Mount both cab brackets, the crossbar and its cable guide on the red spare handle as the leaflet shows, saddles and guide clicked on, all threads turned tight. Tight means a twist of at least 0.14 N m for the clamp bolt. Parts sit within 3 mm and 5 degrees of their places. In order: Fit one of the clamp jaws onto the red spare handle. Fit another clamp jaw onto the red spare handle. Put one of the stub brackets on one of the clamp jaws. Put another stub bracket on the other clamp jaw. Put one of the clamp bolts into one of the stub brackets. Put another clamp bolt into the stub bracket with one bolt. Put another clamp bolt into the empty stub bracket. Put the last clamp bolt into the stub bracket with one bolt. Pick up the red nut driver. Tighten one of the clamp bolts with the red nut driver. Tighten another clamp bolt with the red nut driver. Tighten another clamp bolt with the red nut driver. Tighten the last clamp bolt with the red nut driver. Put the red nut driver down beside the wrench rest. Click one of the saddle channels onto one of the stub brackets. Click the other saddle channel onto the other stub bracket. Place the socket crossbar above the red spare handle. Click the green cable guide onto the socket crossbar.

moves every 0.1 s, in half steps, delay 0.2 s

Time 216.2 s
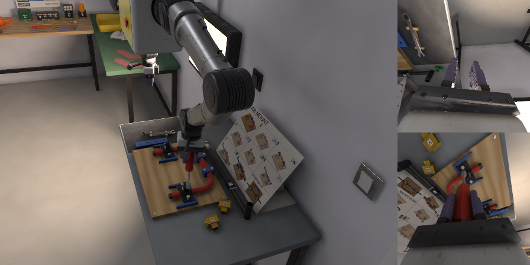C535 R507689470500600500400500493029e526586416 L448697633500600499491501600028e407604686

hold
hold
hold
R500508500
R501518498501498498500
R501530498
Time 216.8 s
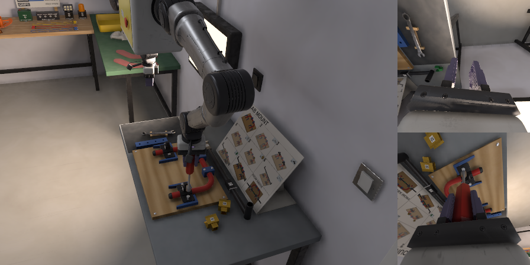C535 R507692470500600500401500488029e526587416 L448697633500600499491501600028e407604686

R499536497500498500500
R498532499
R500524500
R501516498
R500512500
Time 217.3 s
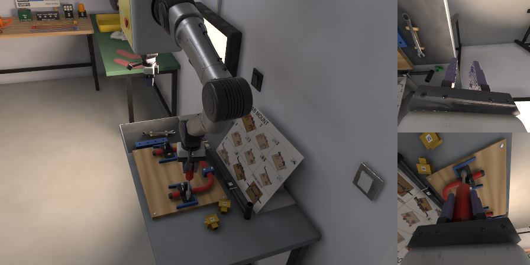C535 R507699469500600500401500486029e526593418 L448697633500600499491501600028e407604686

R500506500
hold
hold
hold
hold
R500498500500548500500
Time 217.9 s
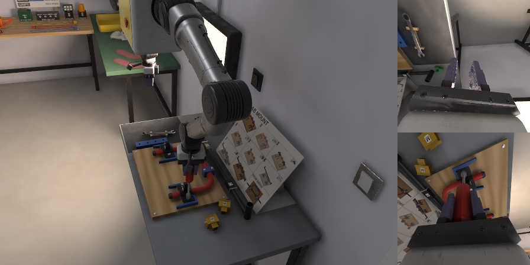C535 R507701469500600500401500486029e526594418 L448697633500600499491501600028e407604686

R501498498500598500500
R501500498500618500500
R501500498500618500500
R500500500500618500500
R500500500500620500500
